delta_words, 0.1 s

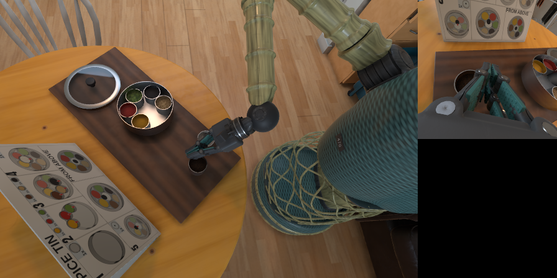R 27 683 237, -77 57 -29, -35 0 94, 2. Base. Camera 1551, 10 92 38, 99 -10 0

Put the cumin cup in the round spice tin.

R left 6 up 44 away 9 tipaway 0 close 2 B500500500
